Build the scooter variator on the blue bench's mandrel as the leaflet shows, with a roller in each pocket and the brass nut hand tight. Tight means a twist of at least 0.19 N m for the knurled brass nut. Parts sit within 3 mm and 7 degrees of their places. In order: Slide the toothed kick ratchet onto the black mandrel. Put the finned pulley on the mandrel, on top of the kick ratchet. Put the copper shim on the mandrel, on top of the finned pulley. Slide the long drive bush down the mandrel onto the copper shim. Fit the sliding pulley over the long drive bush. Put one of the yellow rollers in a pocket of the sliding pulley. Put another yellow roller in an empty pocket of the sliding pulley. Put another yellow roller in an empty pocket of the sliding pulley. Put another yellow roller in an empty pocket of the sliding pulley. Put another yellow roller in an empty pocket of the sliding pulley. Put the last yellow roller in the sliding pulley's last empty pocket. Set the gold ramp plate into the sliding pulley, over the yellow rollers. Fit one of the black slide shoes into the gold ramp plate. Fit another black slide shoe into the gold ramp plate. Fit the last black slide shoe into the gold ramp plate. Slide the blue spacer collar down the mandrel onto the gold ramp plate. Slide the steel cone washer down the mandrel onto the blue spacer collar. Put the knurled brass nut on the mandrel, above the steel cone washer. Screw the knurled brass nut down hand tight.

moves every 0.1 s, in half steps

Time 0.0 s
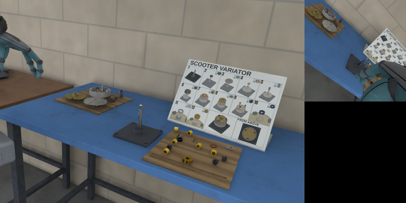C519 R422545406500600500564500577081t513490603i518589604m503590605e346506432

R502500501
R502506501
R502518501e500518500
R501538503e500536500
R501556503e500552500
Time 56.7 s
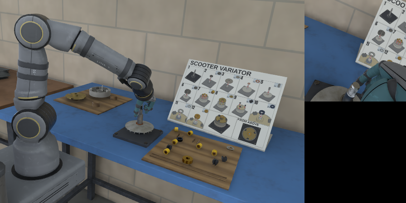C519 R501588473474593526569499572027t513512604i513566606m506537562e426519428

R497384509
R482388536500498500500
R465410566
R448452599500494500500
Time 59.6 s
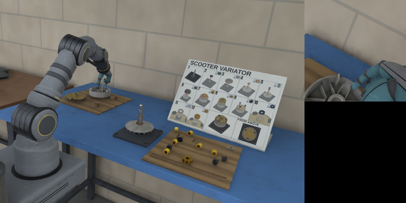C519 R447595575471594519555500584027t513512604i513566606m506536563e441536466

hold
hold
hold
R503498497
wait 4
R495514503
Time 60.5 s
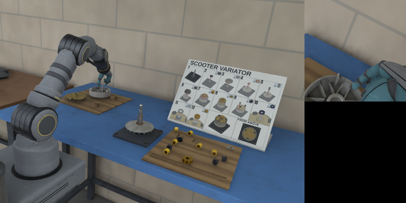C519 R447595574471594519555500584027t513512604i513566606m506536563e441536466

R492528506
R489540507
R489540507
R489536507
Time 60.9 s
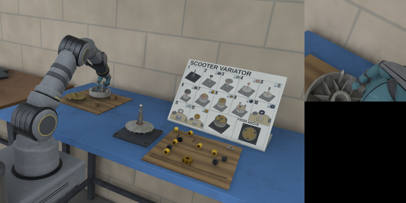C519 R445600575471594519555500584027t513512604i513566606m506536563e440537468

R490530505
R492522504
hold
R500504500
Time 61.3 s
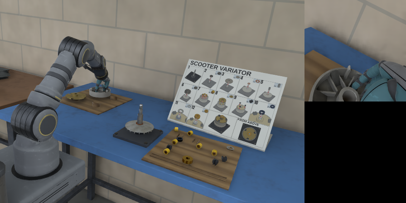C519 R444604576471594519555500584027t513512604i513566606m506536563e440538469

hold
hold
Rt500505500i500495500
hold
Rt500505500i500494500
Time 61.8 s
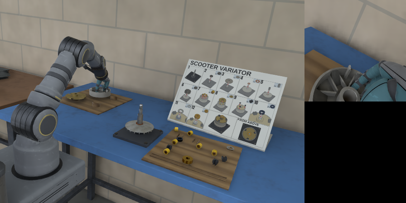C519 R444604576471594519555500584022t513515604i513562606m506536563e439538469

Rt500504500i500494500
Rt500504500i500494500
Rt500504500i500499499
Rt500504499i500493498
Rt501513497i502484496m500500498
Rt501521494i503476492m500500497
Rt502523493i504475491
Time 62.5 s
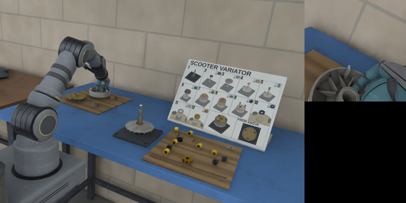C519 R444604576471594519555500584016t513519604i513558605m506537561e440538469

Rt502524492i504475491m500500497
Rm500500497
hold
Rt504523493m500500497
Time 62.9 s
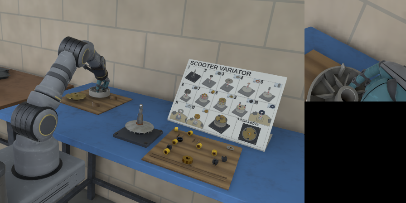C519 R444604576471594518555500584015t511520604i519557606m506537558e439538469

R503484497
R506460494500498500500
R518442472500494500500t506517496i496482494m500500498
R538436437500488500500t507519495i496480493m500500498
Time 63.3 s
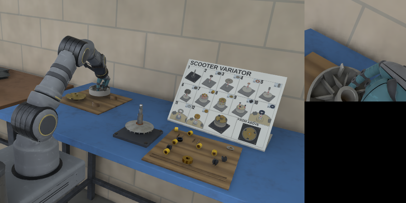C519 R444601575471594518554500584015t511519604i518557606m506537555e440537468

R556440403500482500500t508522493i498477491
R569448380500478500500t505525492i502476491m500501498
R573454370500476500500t502525492i504477492e540456385
R575458369500476500500
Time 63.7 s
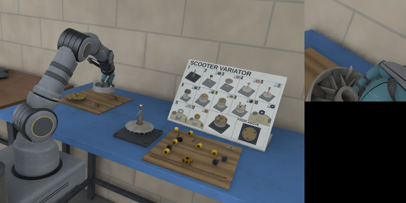C519 R453593560470594516546500589016t517519604i512557605m506537553e445530453

R576460367500476500500t500524492
R576460367500476500500
R574460366500476500500
R573460368499474502500
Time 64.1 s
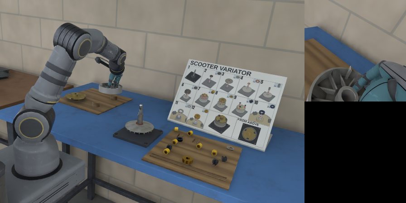C519 R464587540469594512535500594016t517519604i512557606m506538552e447525437

R573460368499474502500t499523493i504476491
R575460369499474502500
R576460367499476502500
R576460367499476502500e500500443
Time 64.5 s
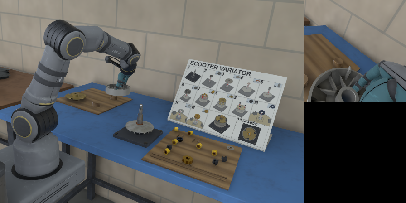C519 R475582521467594508523500597016t515519604i512557605m506538552e445523427

R576460367499476502500e508506444
R574460366499474502500
R574460366498474499500
R574460366497474501500
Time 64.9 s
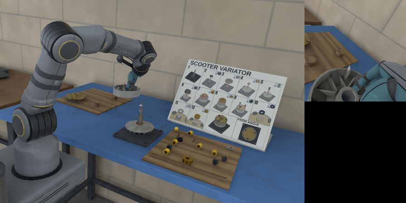C519 R485577503466594505513500599016t514519604i512557605m506538552e446524418

R576460367497476501500t500524492
R576462367499476502500
R566472383499480502500
R552492408500484500500
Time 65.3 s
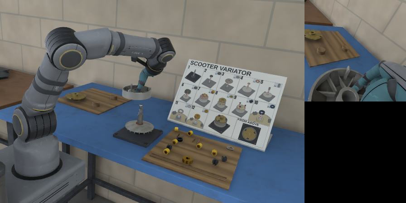C519 R497570481466594500499500600016t512519604i512557605m506538552e451528412

R532504441
R519508468
R509504486497496501500
hold
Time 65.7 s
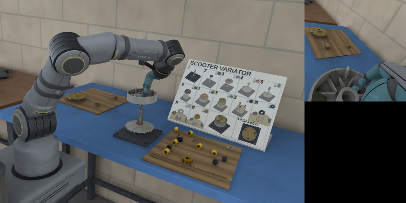C519 R501571474466594498495500600016t512519604i512557605m506538552e454530410

hold
R500498500500500500500
hold
hold
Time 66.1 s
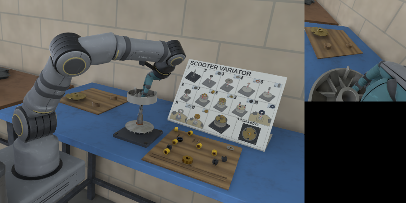C519 R501571473466594497494501600016t512519604i512557605m506538552e454530410

hold
R501504503501500504500
R503514503501502509500
R503530503
R504546501502502507500
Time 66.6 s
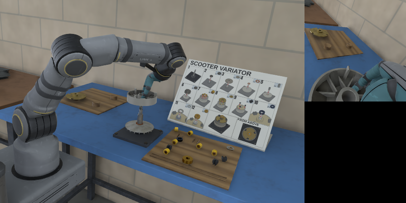C519 R501573474463593498495500600016t512519604i512557605m506538552e455531409

R502554501
R500554500
R500546500
R499536502
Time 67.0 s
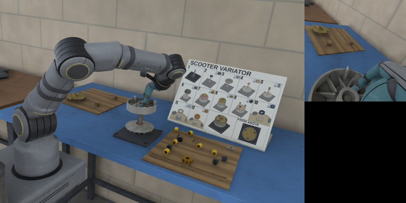C519 R501581474461592499495499600016t512519604i512557605m506538552e457532408

R499522502
hold
hold
hold
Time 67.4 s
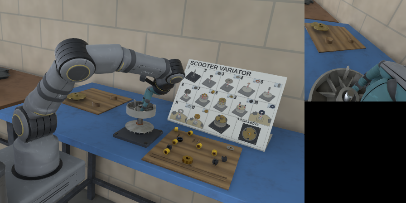C519 R501584474462592499495499600016t512519604i512557605m506538552e458533408

R500498500
hold
hold
hold
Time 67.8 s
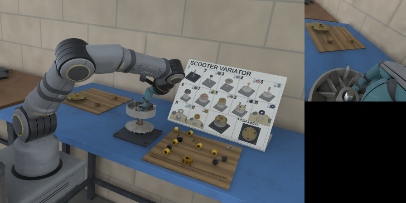C519 R501584474462592499495499600016t512519604i512558606m506538552e457533408

R499498502
hold
hold
hold
R499502502
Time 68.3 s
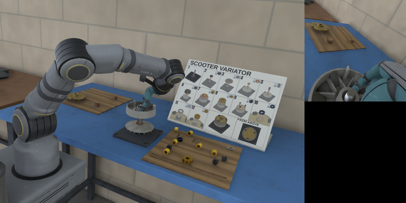C519 R501585474462592499495499600016t512519604i512557606m506538552e457533408

R499510502
R499526502
R500538500
R502540501
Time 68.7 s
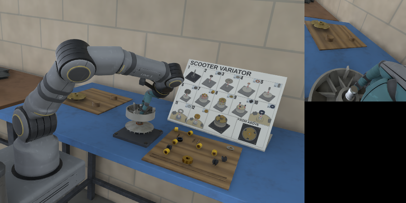C519 R501588474462592499495499600016t512519604i512558606m506538552e458533407

R500534500
R500522500
R500510500498500499500
hold
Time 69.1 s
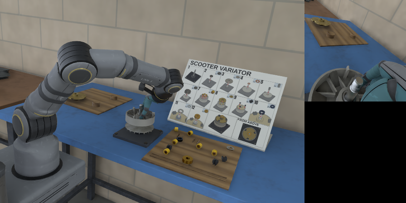C519 R501592474462592499495499600016t512519604i512558606m506538552e459534407

hold
hold
R499500502t502518495i503481494
Rt501506499i501493499
Rt500499500i500501500
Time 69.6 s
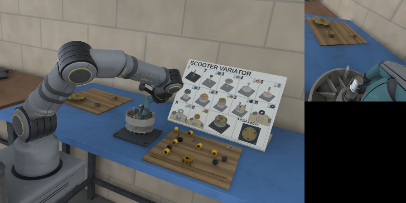C519 R501592474462592498495500600016t512519604i512558606m506538552e459534407

Rt500499500i500501500
Rt500499500i500502500
Rt500498500i500502500
Rt500495500i500505500m500500502
Rt501495500i501506500m500499505
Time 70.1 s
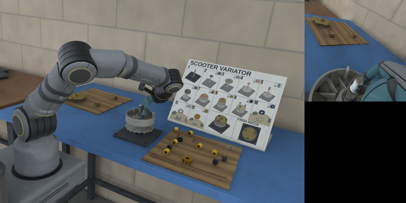C519 R501592474462592498495500600022t512515605i512562606m506538553e459534407

Ri501504500m500498506
Rt501499500m500499506
R504496501t500501500m500500505
R513474500
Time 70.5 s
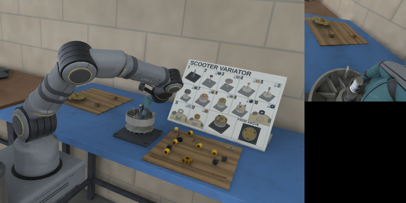C519 R501592474462592498495500600026t513512605i513566606m506536561e459534407

R525452500500502500500
R543442491500510494500m500500501e506502502
R561450482500520487500e501500498
R576474468500530481500
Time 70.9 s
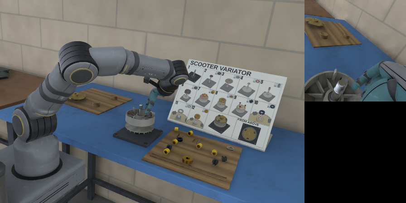C519 R507585472465594500500500600025t513513605i513566606m506536562e460534408

R583500460499538477500
R584526456496542473500
R582542456495544471500
R572548461493544470500
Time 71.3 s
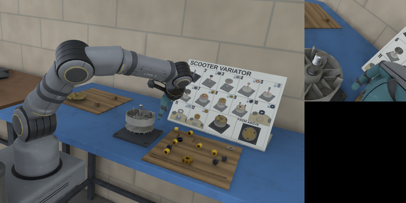C519 R520588466478597505521500598025t513513605i513566606m506536562e458534406

R564550466491544470500
R556552470490544472500
R552552471488542473500
R546548475489538477500
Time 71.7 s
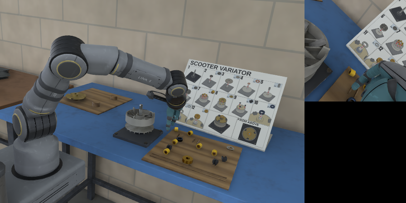C519 R528595462491600504540500592025t513513605i513566606m506536562e454531406

R538540481492530480500
R525526489494520487500
hold
hold
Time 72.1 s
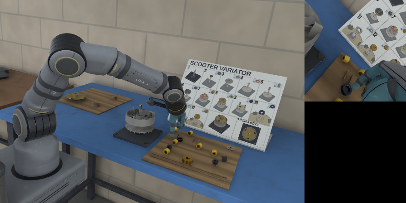C519 R534600459500600500552500585025t513513605i513566606m506536562e453530408

hold
hold
R500504500t500503500i500496499
R502508501t500505500i500494499
R502512501t500505500
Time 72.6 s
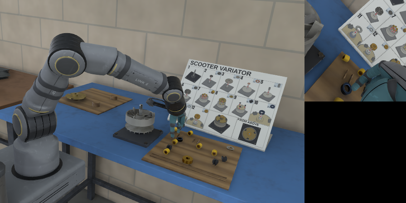C519 R534601459500600500552500585022t513515605i513562605m506536562e453530408

R502514501t500505500i500496500
R503518499t500504500i500496500
R503520499t500502500i500499500
R502526501t500506499i500495499
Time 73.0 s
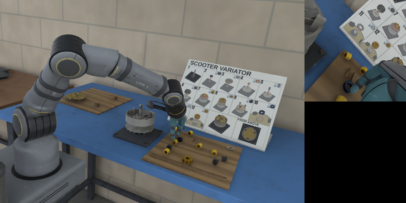C519 R534603459500600500552500585015t513520605i513558605m506536562e454531407

R499530502t500502500i500499500
R499524502t500506499i500495499
R499516502t501514496i502487496m500500498
Rt500502500i500499500m499500500
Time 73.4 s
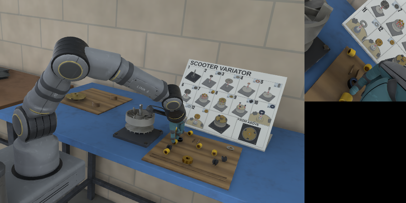C519 R534607459500600500552500585009t513524604i513555604m506536562e456532407

Rt500495501i499505502
Rt500493501i499507502
Rt500495501i499504501m500500501
Rt500502500i500498500
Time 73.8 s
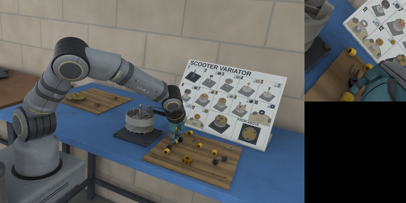C519 R534607459500600500552500585012t513522604i513557605m505536562e456532407

Rt500506500i500495500
Ri500495500
Rt500505500i500495500
Rt500504500i501494500
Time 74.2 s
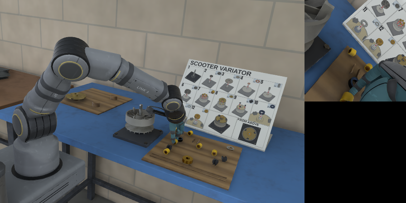C519 R534607459500600500552500585005t513527604i513552606m505536562e456532407

Rt499500500
Rt500503499i501496498
Rt501508498i501492497m500500498
R499496502t501511497i501492497m500500497
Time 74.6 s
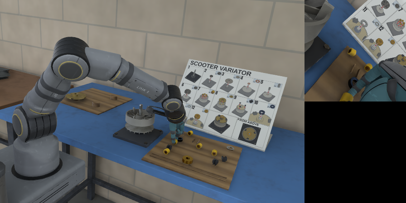C519 R534607459500600500552500585004t513527605i514550605m505536562e456532407

R497472503i501491497
R490442505t501510497m500500497
R465412516500496500500m500500497
R438394528500492500500
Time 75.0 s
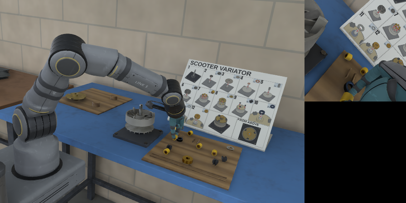C519 R533603459500600500552500585003t513528604i513550605m505536559e453530408

R409392539500490500500e396446546
R393402544500488500500m500500497e376442589
R398436542499488504500e375454655
R416470537
